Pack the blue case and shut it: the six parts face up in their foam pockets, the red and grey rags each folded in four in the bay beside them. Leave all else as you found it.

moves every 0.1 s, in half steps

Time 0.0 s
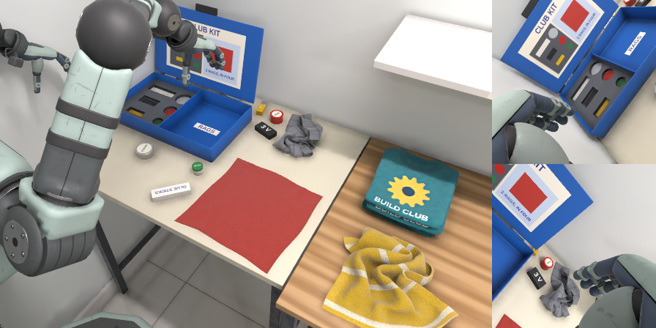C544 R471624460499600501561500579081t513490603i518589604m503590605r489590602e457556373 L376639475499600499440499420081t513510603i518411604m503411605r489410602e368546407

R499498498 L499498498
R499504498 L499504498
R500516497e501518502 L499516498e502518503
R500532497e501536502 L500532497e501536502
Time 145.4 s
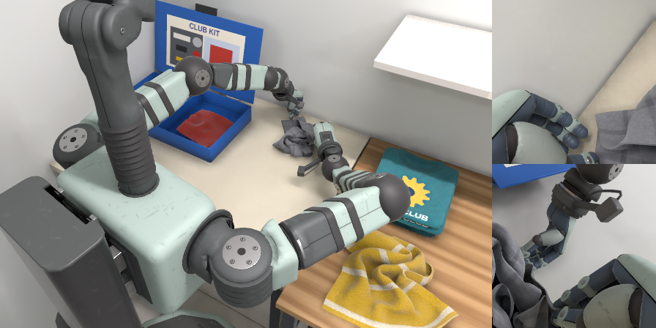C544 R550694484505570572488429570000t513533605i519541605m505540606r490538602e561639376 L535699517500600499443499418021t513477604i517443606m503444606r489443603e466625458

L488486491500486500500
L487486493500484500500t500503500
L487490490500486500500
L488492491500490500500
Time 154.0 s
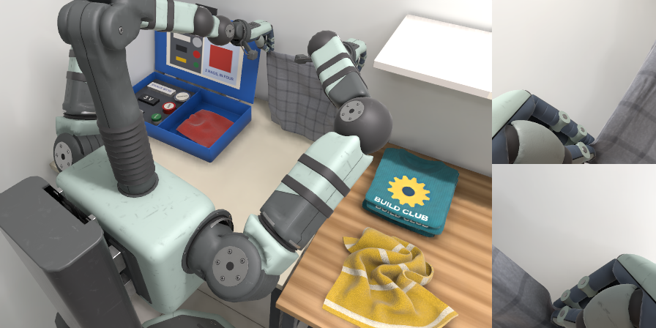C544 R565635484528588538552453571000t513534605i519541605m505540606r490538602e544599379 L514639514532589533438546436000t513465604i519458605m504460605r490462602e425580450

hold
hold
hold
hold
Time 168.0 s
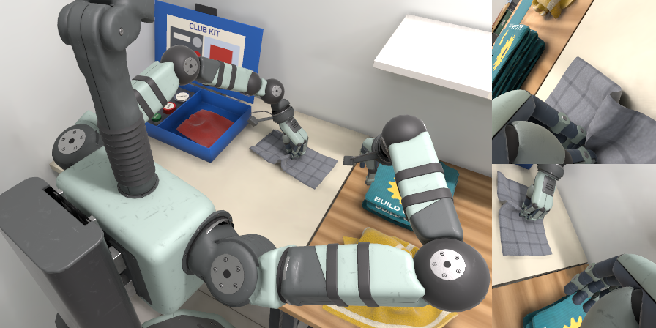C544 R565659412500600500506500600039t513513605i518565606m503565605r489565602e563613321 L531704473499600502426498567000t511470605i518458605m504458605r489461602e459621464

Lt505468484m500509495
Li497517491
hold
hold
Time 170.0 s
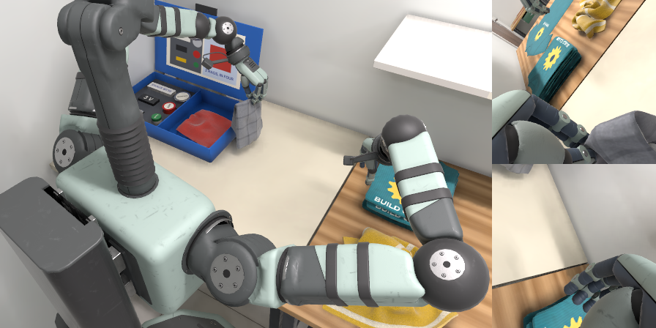C544 R565659413500600500506500600039t513513605i518565606m503565605r489565602e563613321 L500664488500600500415500553000t511469605i519458605m506457606r489461602e429591462

L406524546500490503500
L418536541502496503500
L427546540504500505500
L430550540502500506500
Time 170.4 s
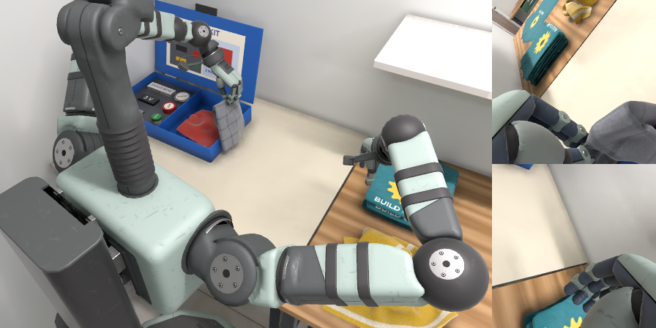C544 R565659413500600500506500600039t513513605i518565606m503565605r489565602e563613321 L483671496498600501414498550000t511469605i519458605m506457606r489461602e421592464

L430552540502500506500
L431554539504500505500e480528523
L432552536504500505500
L435550533504500505500
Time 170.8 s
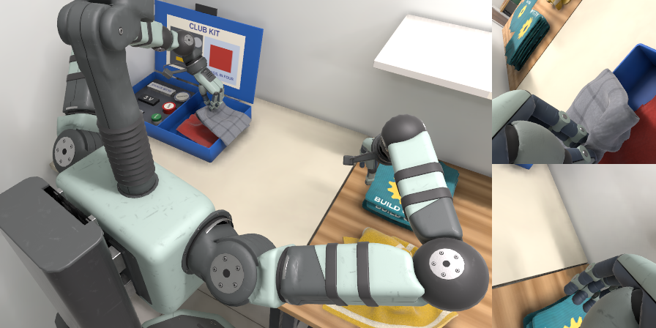C544 R565659413500600500506500600039t513513605i518565606m503565605r489565602e563613321 L469683505494600503414494550000t511469605i519458605m506457606r489461602e417597468

L447544529
L456542525502500503500
L459542522502500503500
L460540521502500503500
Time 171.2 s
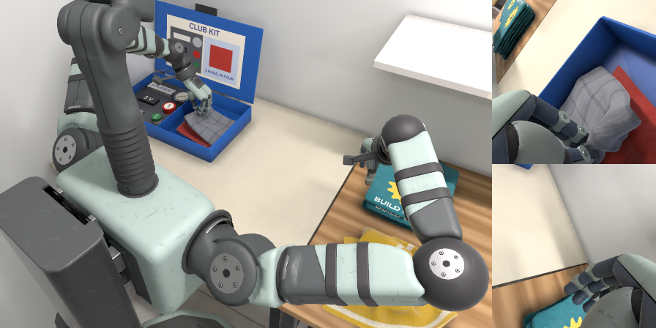C544 R565659413500600500506500600039t513513605i518565606m503565605r489565602e563613321 L459692510492600504414491550000t511469605i519458605m506457606r489461602e415602471

L464538518502500503500
L470532516
L481520508501500502500
hold
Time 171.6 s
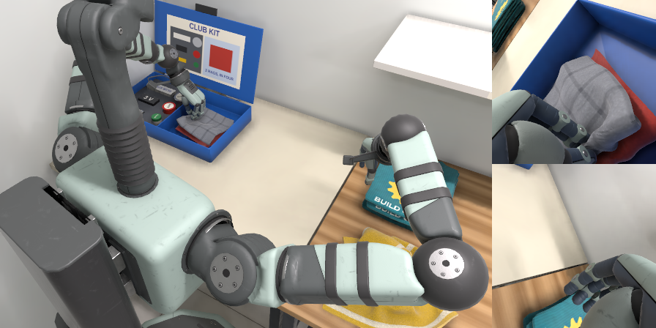C544 R565659413500600500506500600039t513513605i518565606m503565605r489565602e563613321 L454697513491599505414490550000t511469605i519458605m506457606r489461602e414607474

hold
hold
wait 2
L500498497
hold
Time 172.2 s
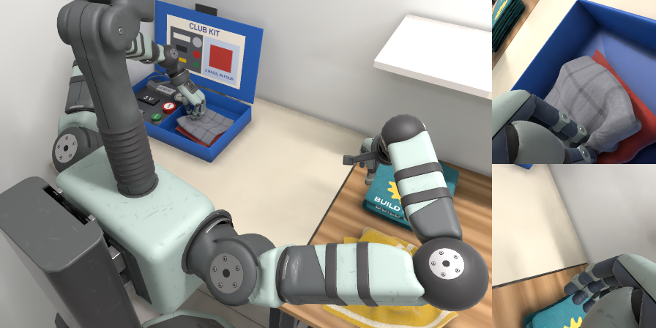C544 R565659413500600500506500600039t513513605i518565606m503565605r489565602e563613321 L455697513491599505414490550000t511469605i519458605m506457606r489461602e414606474

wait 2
L499498498t505473487i497514493m498509495r500498501
Lt503489495i499501499m498498498r499489502
L499496498t502508499i499486501m498486499r499483501
Lt502516500i499482500m499483499r500479500
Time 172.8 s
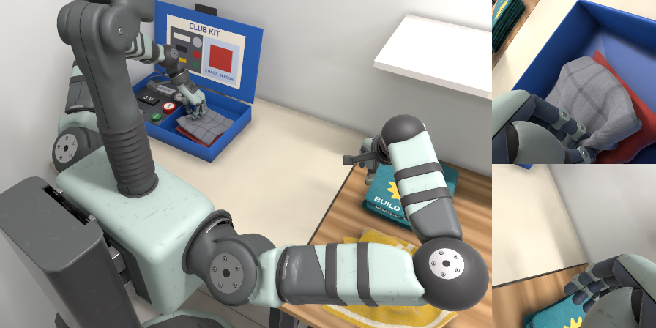C544 R565659413500600500506500600039t513513605i518565606m503565605r489565602e563613321 L455697513491599505414490550002t512468604i519454606m504452605r488452603e414606474

L499496498t501519500i498482499m499484499
L499496498t500511500i499489499m500491500r501492499
Lt500504500i500496500m500497500r501497499
L499492498
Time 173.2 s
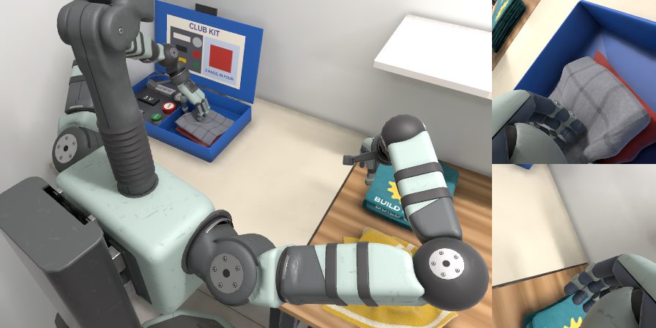C544 R565659413500600500506500600039t513513605i518565606m503565605r489565602e563613321 L455697513491599505414490550035t513485604i517437605m504437605r489438602e414606474

L499472498t500499500
L500450497
L498438497499494498500
L495438497500488497500
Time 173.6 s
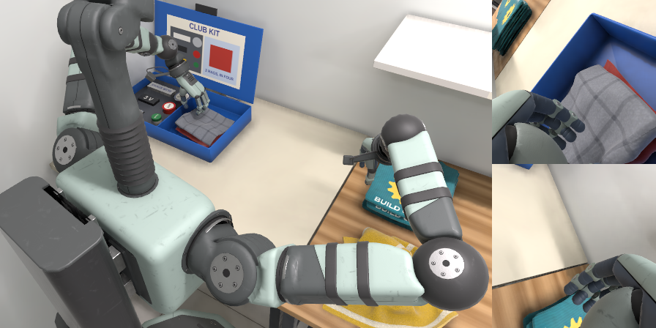C544 R565659413500600500506500600039t513513605i518565606m503565605r489565602e563613321 L455688513491600505413490549034t513484604i518437605m504437605r490437602e412601471

L492444496499476496500
L492448493499468493500
L492452493499464493500
L489452493501462492500
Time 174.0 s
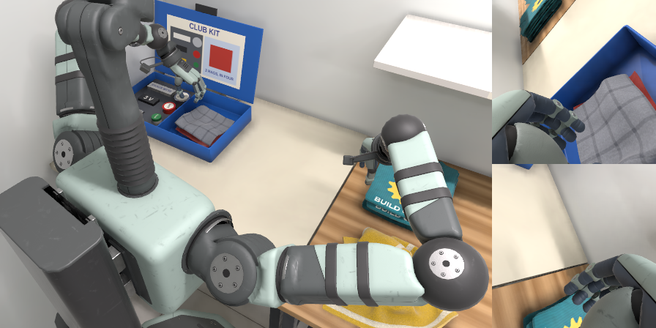C544 R565659413500600500506500600039t513513605i518565606m503565605r489565602e563613321 L453677512494600503405494530034t513484604i518437605m504437605r490437602e405594465

L489452493501462492500
L489452493499462493500
L491454495499462493500
L492454493499462493500
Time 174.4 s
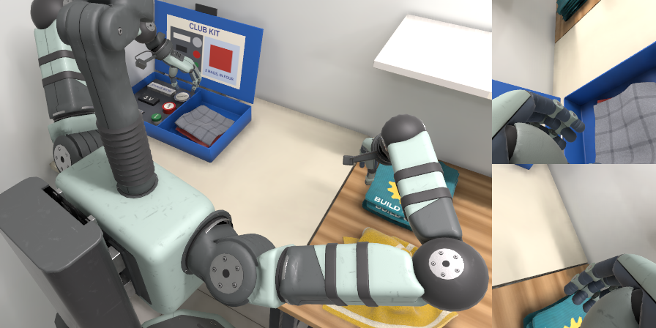C544 R565659413500600500506500600039t513513605i518565606m503565605r489565602e563613321 L452668511499600503400499502034t513484604i518437605m504437605r490437602e398587457

L491452492501462492500
L489452493501462492500
L489452493499462493500e495470455
L491454492499464493500e536456452
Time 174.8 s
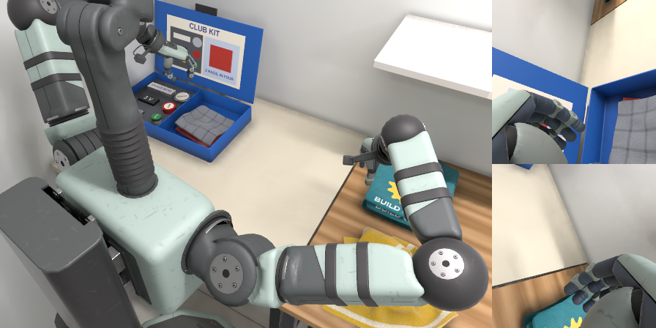C544 R565659413500600500506500600039t513513605i518565606m503565605r489565602e563613321 L450658510504600503403505475034t513484604i518437605m504437605r490437602e393581448

L491454492499464493500e566450448
L494456492499466493500e571458452
L494464492499470493500e556472461
L493474495501480494500e537484473
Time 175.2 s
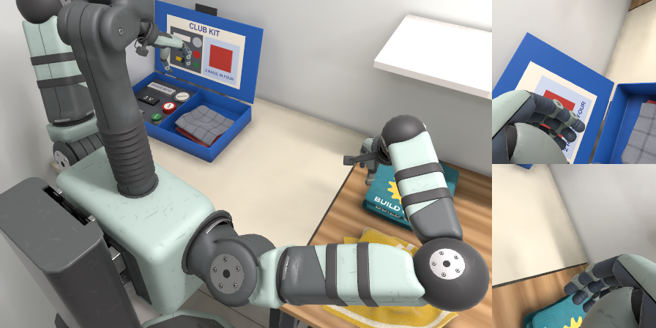C544 R565659413500600500506500600039t513513605i518565606m503565605r489565602e563613321 L449650509508600505413509452034t513484604i518437605m504437605r490437602e406572438

L493486498500488497500e520492487
Le509498498
hold
L499500498
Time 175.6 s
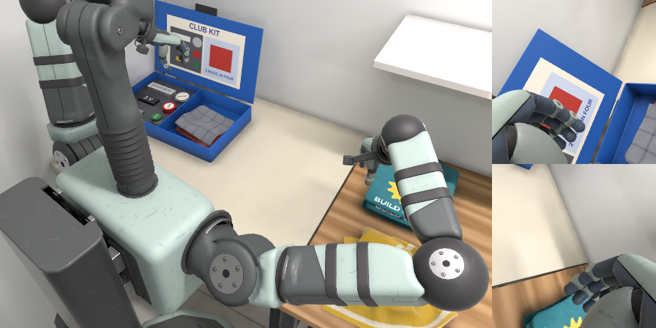C544 R565659413500600500506500600039t513513605i518565606m503565605r489565602e563613321 L448648509509599505416510447034t513484604i518437605m504437605r490437602e409571436

B499500500
L499498498 B490499503
B475498508
B460496514
